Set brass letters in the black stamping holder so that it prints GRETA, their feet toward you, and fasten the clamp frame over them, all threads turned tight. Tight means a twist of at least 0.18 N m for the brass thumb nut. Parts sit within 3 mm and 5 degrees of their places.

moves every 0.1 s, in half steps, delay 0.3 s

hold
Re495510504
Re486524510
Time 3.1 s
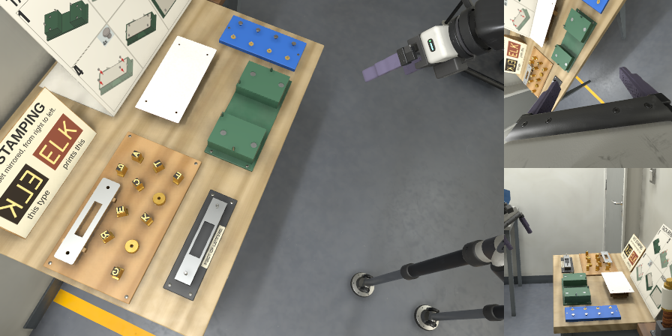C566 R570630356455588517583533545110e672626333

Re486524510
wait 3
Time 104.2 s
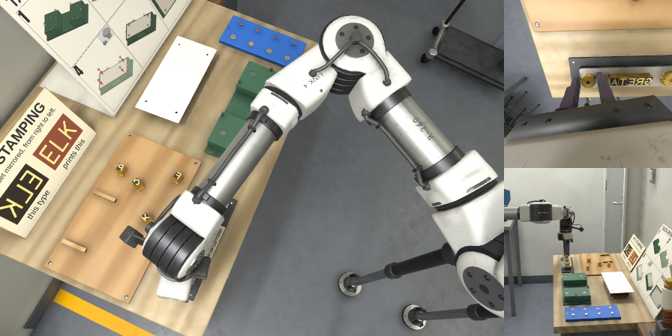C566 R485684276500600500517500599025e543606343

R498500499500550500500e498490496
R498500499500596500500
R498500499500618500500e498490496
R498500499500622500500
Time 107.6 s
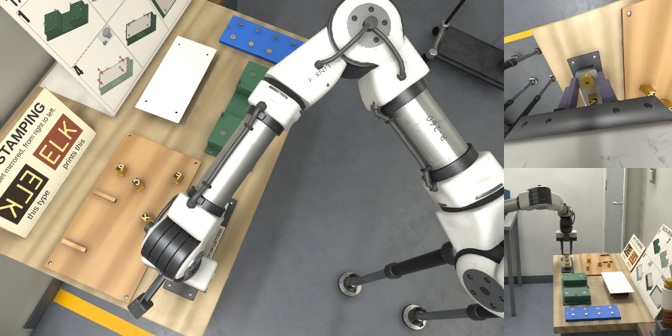C566 R485684276501600500408500539032e541591338

R500500500499390502500
R500500500500380500500e501514506
R500500500502378501500
R500500500502378501500e501516506
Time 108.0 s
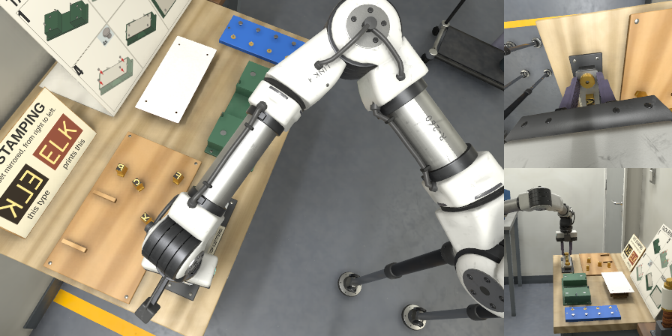C566 R485684276500600500400500505032e542593339

R500500500500378500500
R500500500500378500500e503516507
R500500500500378500500e501510503
R500500500502378501500
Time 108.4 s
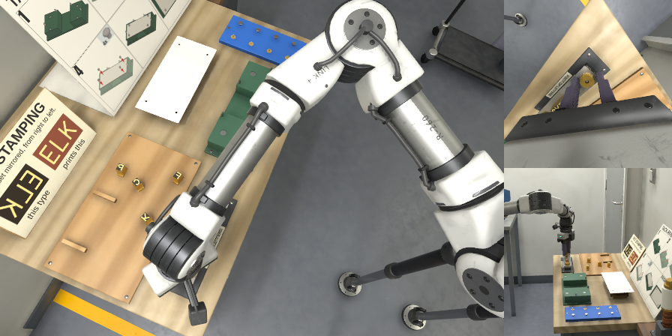C566 R485684276500600500434500425032e542597341

R500500500502378501500e499512502
R500500500500378500500
R500500500500378500500e501510503
R500502500500378500500
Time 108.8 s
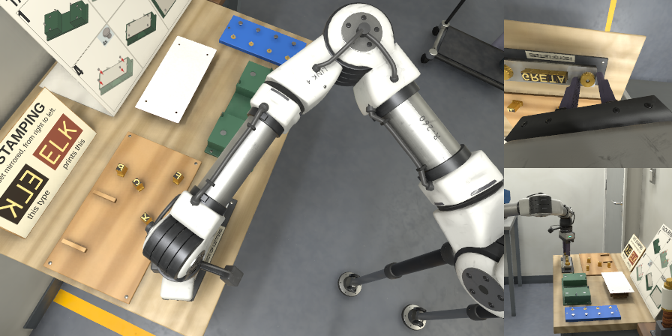C566 R485684275499600500517500402032e542600342

R500500500502378501500e498506499
R500500500502378501500
R500500500502378501500e501508503
R500500500500378500500e502506504
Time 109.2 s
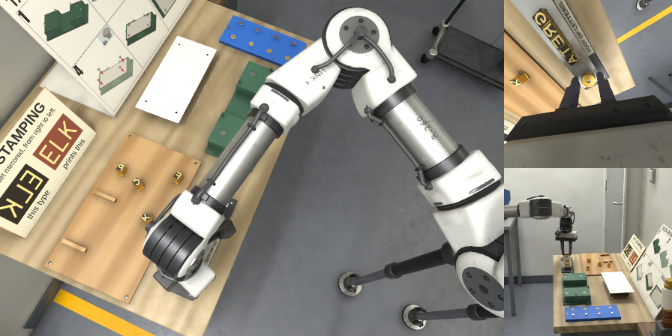C566 R485684276500600500582500443032e543602342

R500500500500378500500
R500500500500378500500e498506499
R500500500502378501500
R500500500502378501500e498504499
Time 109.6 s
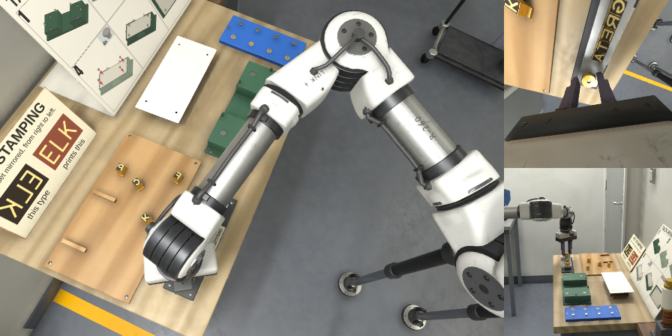C566 R485684276500600500592500539032e543604343

R501500498500404500468
R500500500500452500500
hold
hold
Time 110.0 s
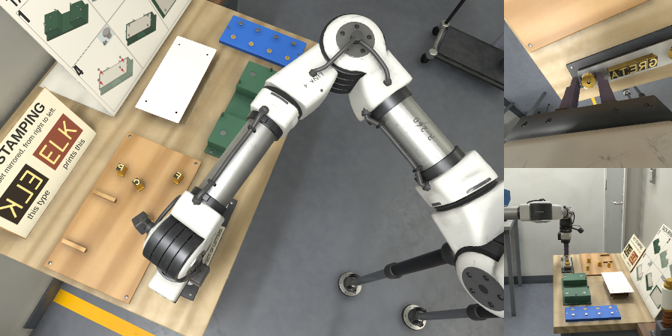C566 R485684276500600500538500593032e543605343

R500500500500500500500
hold
R500500500500526500500
R500500500500574500500e500496500
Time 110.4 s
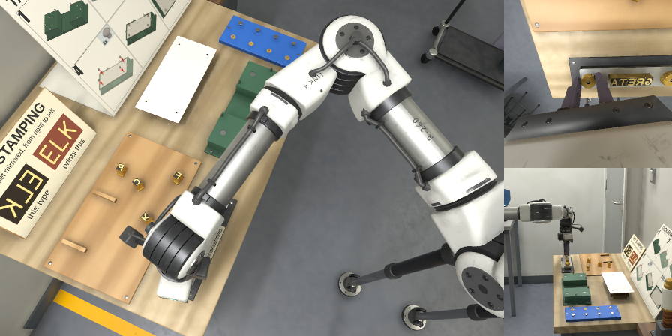C566 R485684276500600500517500599025e543606343

R500500500500610500500e498488496
R499500497500620500500
R499500497498622499500e498490496
R499500497498622499500
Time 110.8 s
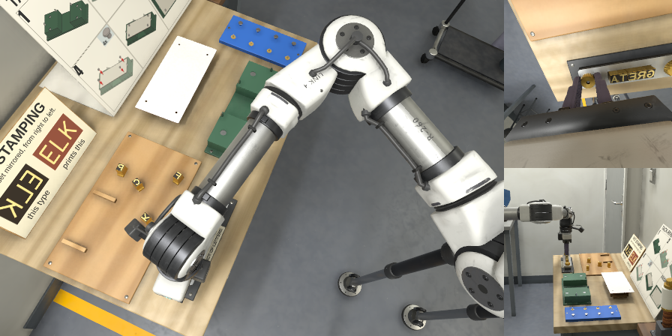C566 R485684276500600500550500587025e543604343

R499500497500622500500e500492500
R498500499500622500500e498490496
R497500498500622500500
R497500498499622502500e498492496
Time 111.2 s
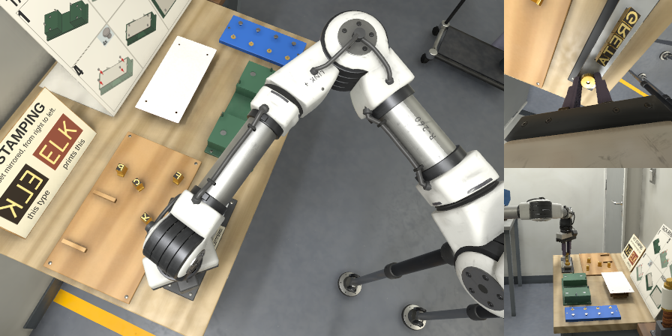C566 R486684276500600500599500515025e543603343

R497500498499622502500
R497500498499624502500e499488497
R497500498499624502500
R496500499499622502500e499488497
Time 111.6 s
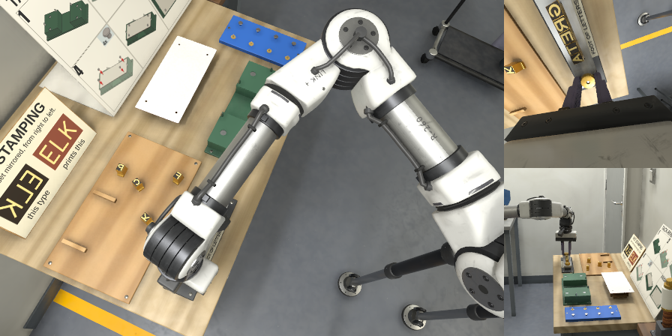C566 R486684276500600501573500432025e543601342

R496500499499622502500e497484493
R496500499499622502500
R496500499499622502500e499486494
R496500499499622502500
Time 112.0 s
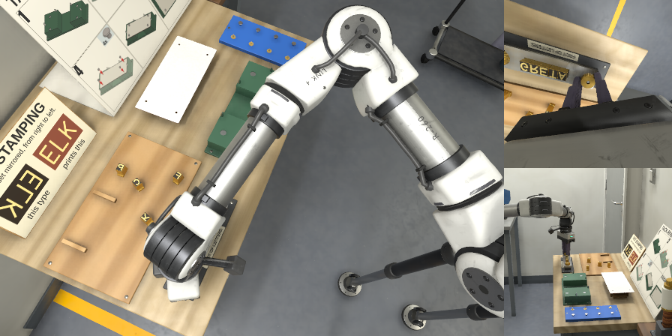C566 R486684276501600500492500400025e542598341

R496500499499622502500e499482494
R496500499499624502500
R497500501500624500500e497480491
R497500501500622500500
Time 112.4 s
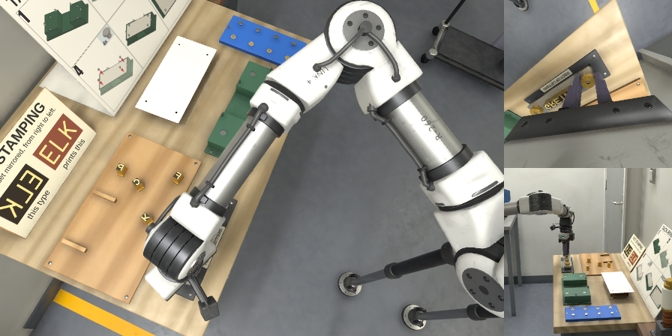C566 R486684275501600500417501444025e542595340

R497500501500594500500
R497500501500548500500
hold
hold
